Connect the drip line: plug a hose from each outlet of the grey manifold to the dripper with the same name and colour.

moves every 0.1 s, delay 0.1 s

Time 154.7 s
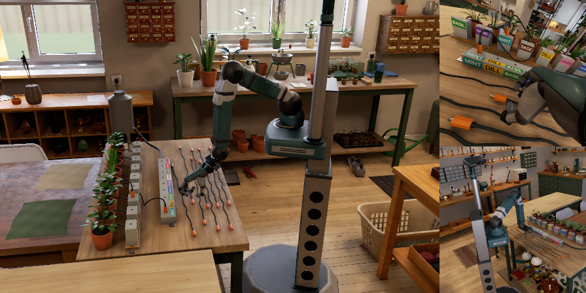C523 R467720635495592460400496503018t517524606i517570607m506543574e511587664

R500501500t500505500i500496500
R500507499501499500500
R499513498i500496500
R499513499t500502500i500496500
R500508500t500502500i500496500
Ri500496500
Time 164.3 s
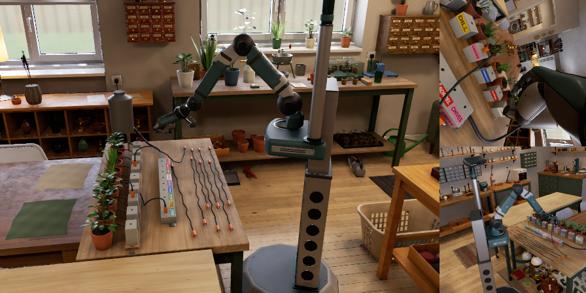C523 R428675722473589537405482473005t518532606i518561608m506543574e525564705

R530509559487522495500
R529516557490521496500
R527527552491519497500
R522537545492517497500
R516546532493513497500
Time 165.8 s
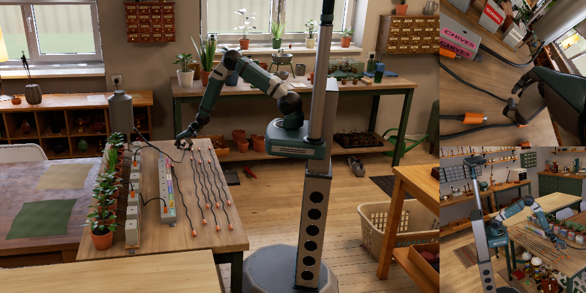C523 R448717756500600508407497536005t518532606i518561608m506543574e512586727

hold
R500501501
R500509500
R499517500
R499518500
R500515501
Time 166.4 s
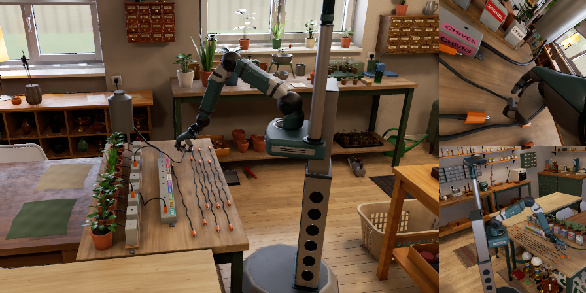C523 R447720756500600508407497536005t518532606i518561608m506543574e511589728

R501508503501499500500
R501503505503497499500
R500500510506494498500
R500500515508492498500
R498500520509492499500
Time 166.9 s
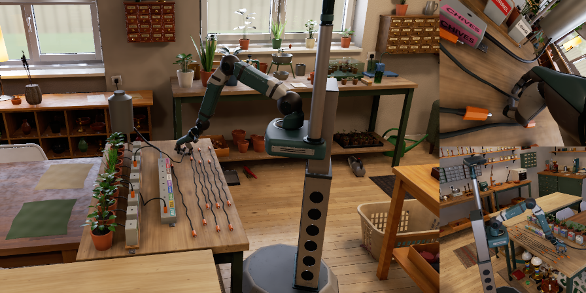C523 R448724759501599512405497531005t518532606i518561608m506543574e509593730

R497500524510492499500
R496500527511492499500
R496499527512492499500
R496500526511492499500
R496500525511493499500
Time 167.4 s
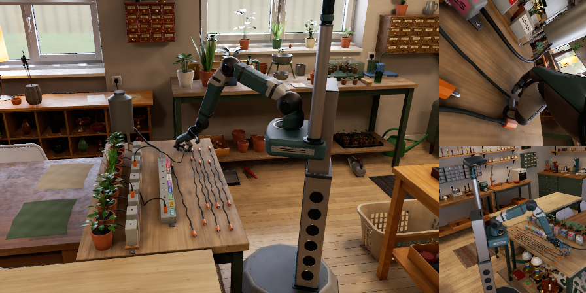C523 R446724772500595531401495516005t518532606i518561608m506543574e510596734

R497500522510494499500
R498500519508495499500
R498500514506496499500
R498500510505497499500
R499500506
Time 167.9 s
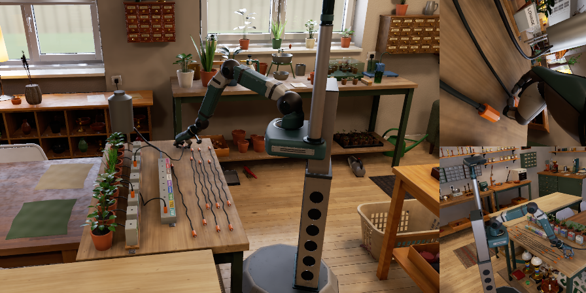C523 R444724783498589546400496505005t518532606i518561608m506543574e511600738

hold
hold
hold
hold
hold
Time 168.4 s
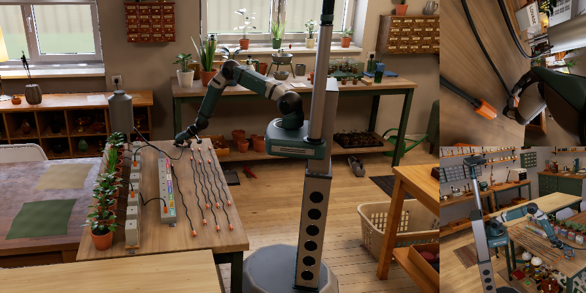C523 R444724785498588548400496503005t518532606i518561608m506543574e511601738

hold
R501500498499501500500
R501501497497502500500
hold
hold
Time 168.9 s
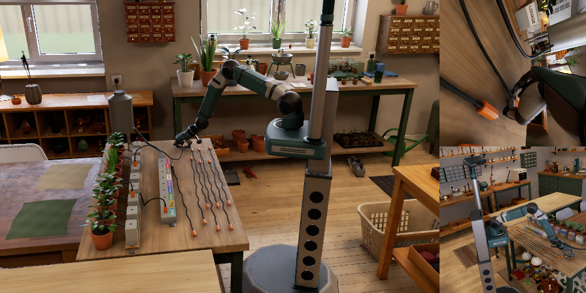C523 R444724784499589545400496505005t518532606i518561608m506543574e511600738

hold
Rt500505500i501495500
hold
Ri500495500
Ri500495500
Rt500497500i500497500
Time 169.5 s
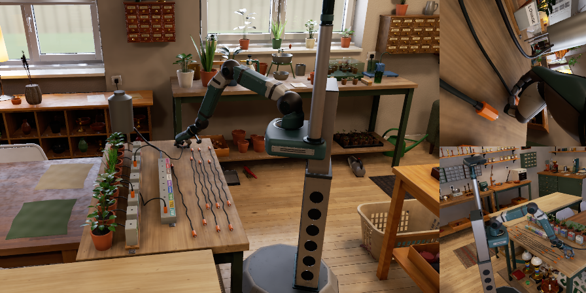C523 R444724784499589545400496505000t518537606i518556608m506543575e511600738

Rt500503497i501494496m500500498
Rt502511493i503488492m500500497
Rt502517491i503485490m500500497
Rt501512494i502489493m500500497
Rt501507497i502493496m500500497
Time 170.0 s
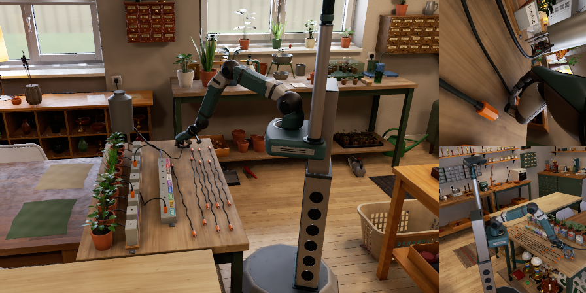C523 R444724784499589545400496505000t518538605i519553607m506543571e511600738

Rt501506498i501493497m500500497
Rm500500497
Rm500500497
Ri500492496m500500497
Rt501507497m500500497
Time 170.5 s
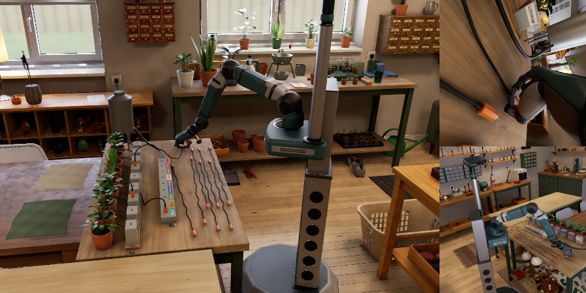C523 R444724784499589545400496505000t518537606i520554608m506543567e511600738

R500498500499502501500m500500497
R500494499498504504500m500501498
R499488498496507506500
R499482496493510509500
R499477494490513512500
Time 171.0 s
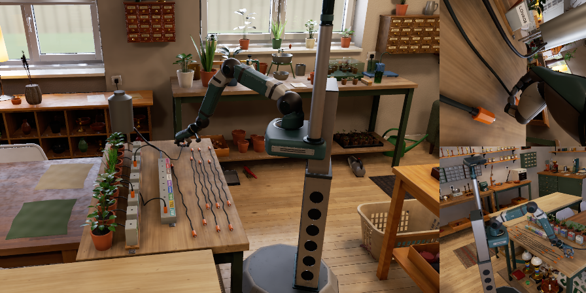C523 R444720783495592540402488515000t517537606i519553608m506544563e512597737

R498473492488515515500
R496472488486516516500
R495473483484516518500
R493476476483514519500
R490479468482513519500
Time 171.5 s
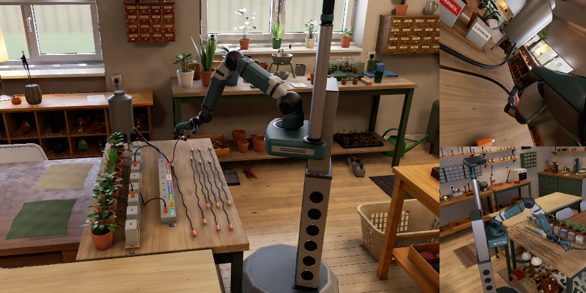C523 R441706774474595518417469546000t517537606i519553608m506544563e515587733

R487481463481511519500t501508496m500501499
R486483459480510519500
R486486458480508519500
R486490457479507519500
R485494456478506518500t501509496i502491495
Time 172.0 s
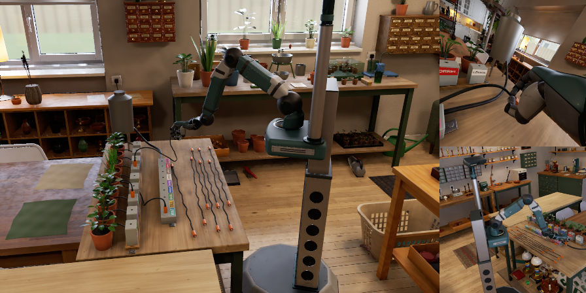C523 R434698755447585495437465569000t517537606i519553608m506545562e513584726

R485498455477505517500
R485500456477504516500t501508496i501492495
R486502459477503515500t501509495i500491494
R487504463479502514500t501508496i500491495
R489505468481502512500
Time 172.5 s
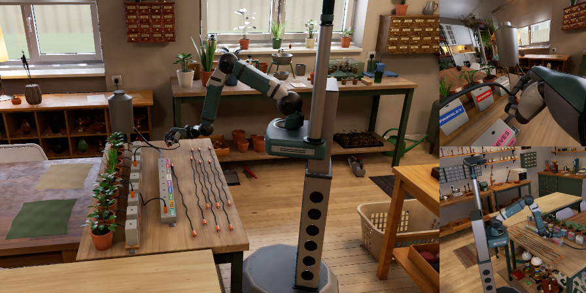C523 R425696731425558470451481585000t517537606i519553608m506545562e507589717

R491507474483501510500
R493510480485501508500
R495512486487501507500
R497513491489502505500
R498513495491501504500
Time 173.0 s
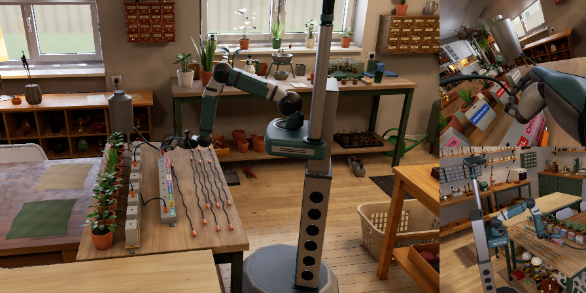C523 R421700720416535459455498589000t517537606i519553609m506545562e500598712

R499510497494501503500
R500507499496501502500
R500503500
hold
hold
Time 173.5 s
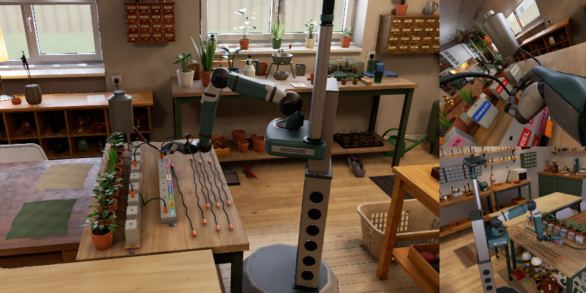C523 R421704719414528457457504590000t517537606i519553609m506545562e498605712

R501503501500500502500
R502505502499501504500
R501506502
R500505501
R500505500
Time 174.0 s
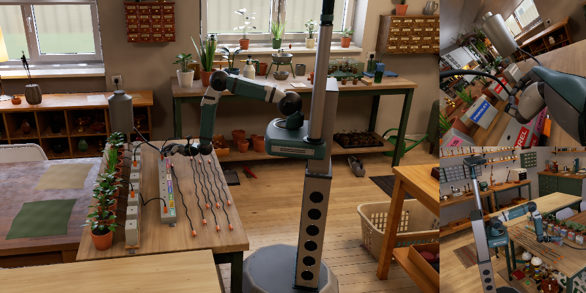C523 R421706719413525458457504590000t517537606i519553609m506545562e497608712

R500505500
R500505500t502509495i502491494
Rt501511494i502489493
Rt502513493i503488492
R501503500t502514492i503486491
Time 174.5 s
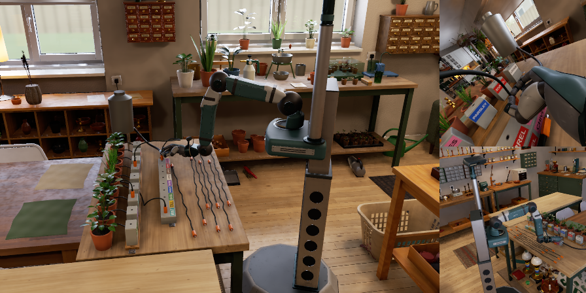C523 R421706719413525458457503590000t517537606i519553608m506545562e497609712

Rt502516491i503485490
R500504500
R500507501t502514492i503486491
R500509501t502514493i503487492
R501511501t502513493i503488492
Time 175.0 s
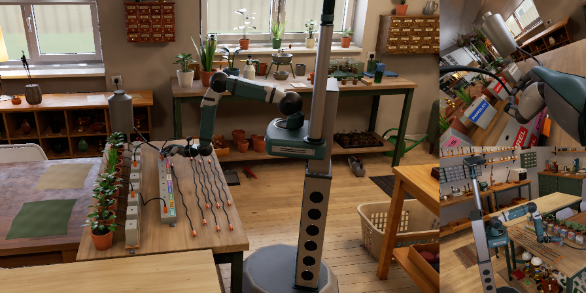C523 R421707720413524458457503590000t518537606i519553608m506545562e497610712

R501512500
R501512500t501512494
R501512499i502489493
R502512499
Ri502489493
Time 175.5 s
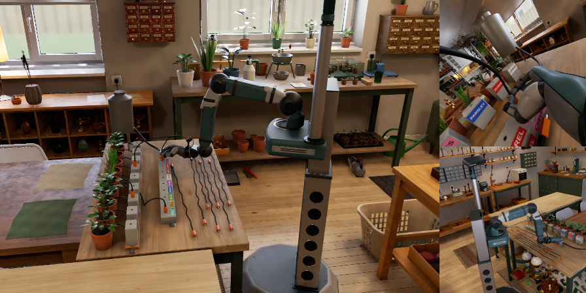C523 R421708720412524458457503590000t520537605i520553608m506545562e496611713

hold
hold
R501511498
R501512497
R502512497
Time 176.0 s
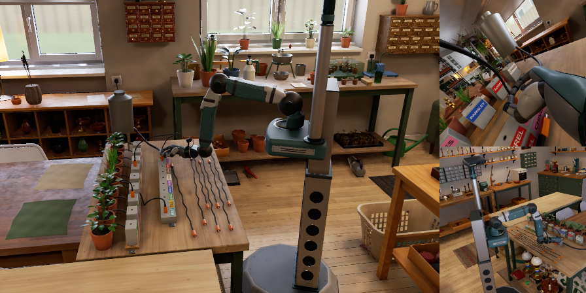C523 R420708720413524458457503590000t520537605i520553608m506545562e496612712

R503511499
R502509499
hold
hold
hold
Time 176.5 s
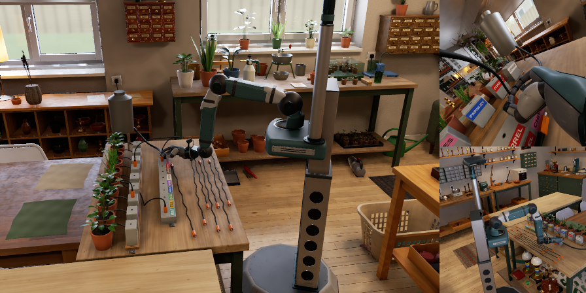C523 R421709720413524458457503590000t520538606i520553608m506545562e496612712

hold
hold
hold
hold
R501502500t499510495i501490493m500500501
R501496500t498504498i500496496m500499505
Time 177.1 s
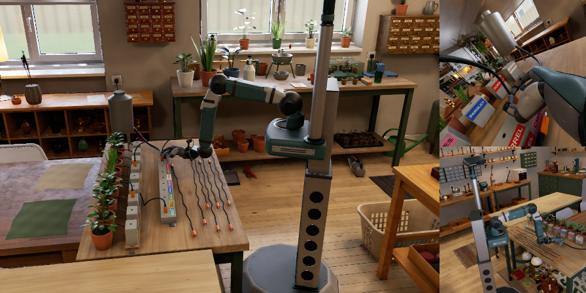C523 R421709720413524458457503590000t520538606i520554608m506545562e496612712

R505494502t498498500i499504499m500499506
R511493505500501501500t498495501i498507500m500498508
R517491508500502501500t499495501i498507500m500499508
R518487509500502500500i499505500m500499504
R512478506i500502500m500500502
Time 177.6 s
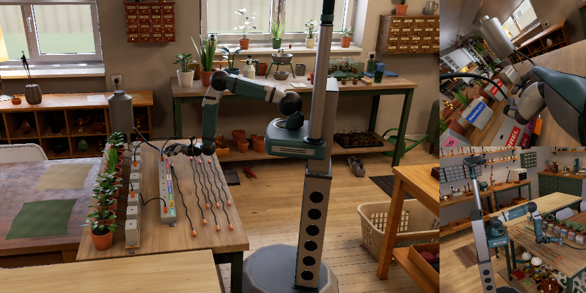C523 R426705722412525460459503591004t517533607i518561608m506543573e498608714

R505466502501500499500m500501501
R500454500502500498500
R499444499502499498500i500499500
R500439498503499498500
R501437494505498496500
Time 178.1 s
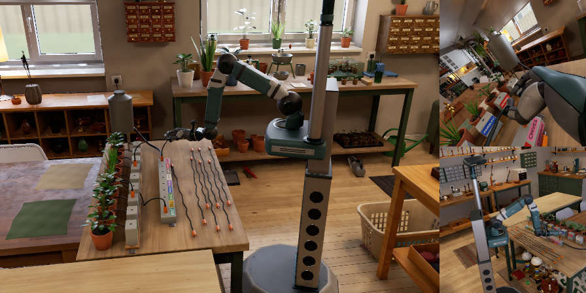C523 R428683723413528461460502591006t517532607i518562608m506544574e506588713

R505443482509494492500
R509453468515490488500
R511470459518486486500
R512484454520483485500
R512493451520481485500
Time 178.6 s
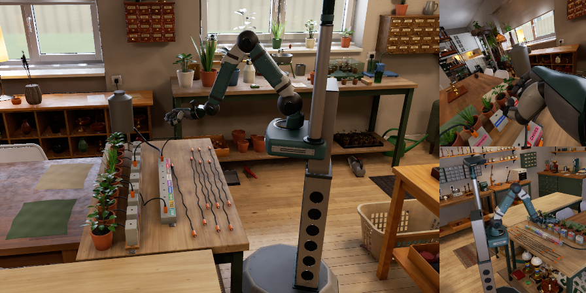C523 R433660710427553457444490583005t517532607i518561608m506544574e527562704

R513494449519480486500
R514495446518479488500
R515496442518477489500
R516498438517476491500
R517498435515476492500
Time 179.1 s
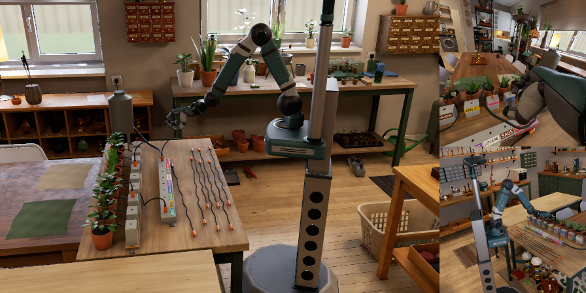C523 R442659683458581459416482550005t517532607i518561608m506544574e541553695

R518499434515475493500
R518499433514474494500
R518502432513475495500
R518506432512475495500
R519512434510477497500
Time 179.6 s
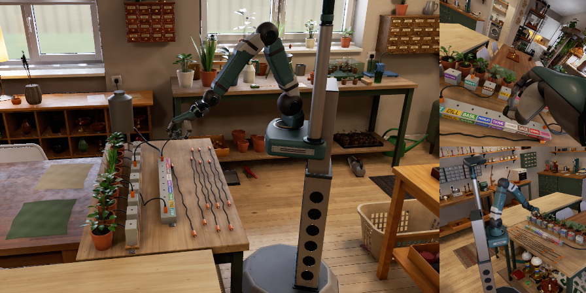C523 R452660650484594471401484504005t517532607i518561608m506544574e547551686

R519518436508479498500
R518530441507481498500
R515541450507483499500
R510552465506487499500
R506560478506490499500
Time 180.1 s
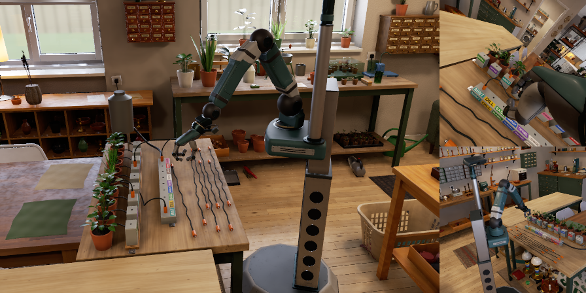C523 R461674623496598483406490467005t517532607i518561608m506544574e540557674

R503562488505492499500
R501558494505494500500
R501551497504495500500
R501544498504496500500
R501536499503496500500
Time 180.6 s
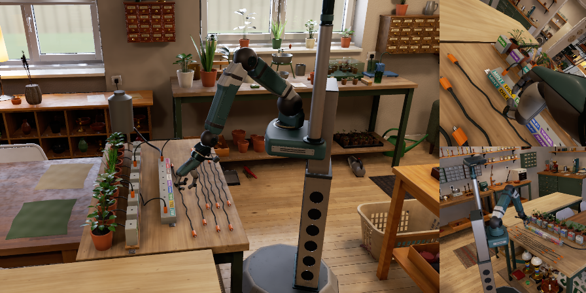C523 R463704619499600492411496455005t517532607i518561608m506544574e523573661

R500530499502497500500
R500522499502498500500
R500516499501498500500
R501508500
hold
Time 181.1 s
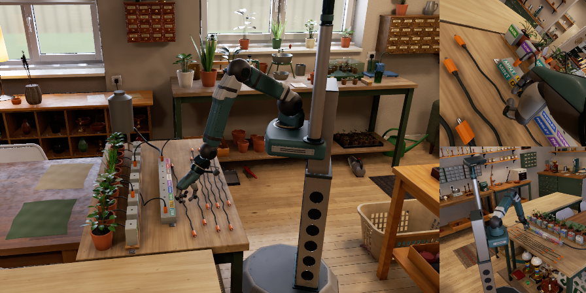C523 R463717618499600496413498450005t517532607i518561608m506544574e517584657

R500500501500500500500
hold
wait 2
R500508500
R500517499
R500519499
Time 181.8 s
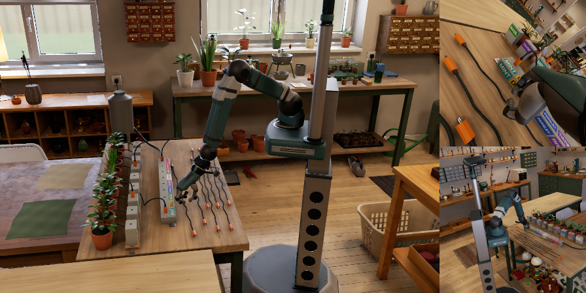C523 R463718619499600496413497450005t517532607i518561608m506544574e516585656

R501516501
R502508507500501500500
R502502514500502500500
R500500523500504500500
R498500531500506500500
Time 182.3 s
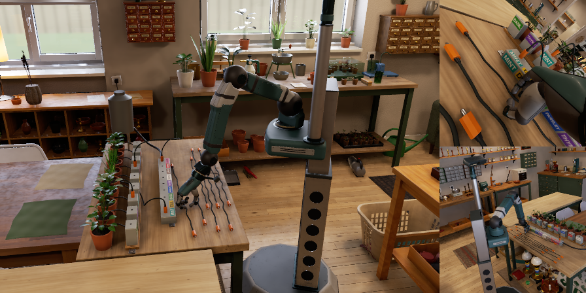C523 R463724621499600497413498451005t517532607i518561608m506544574e513590656

R496500536500507500500
R495500540500508500500
R493500541500509500500
R493500540500509500500
R494500534500507500500
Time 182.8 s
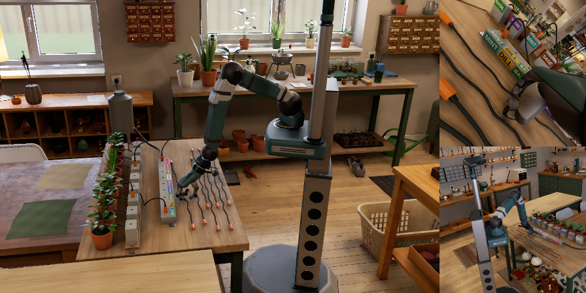C523 R461724639499600496407497463005t517532607i518561608m506544574e510588665

R496500527501505500500
R497500523501504500500
R497500519501503500500
R498500512500502500500
R499500505
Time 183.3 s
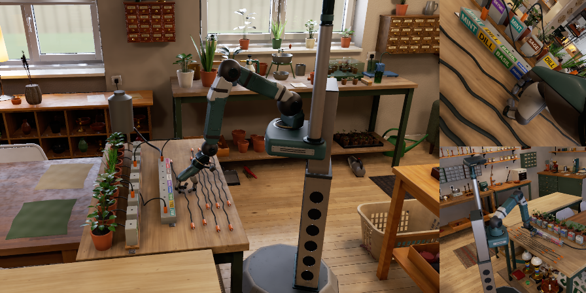C523 R459725653498600497404498473005t517532607i518561608m506544574e507587672

hold
hold
hold
hold
R499499507500501501500
R499499515501502501500
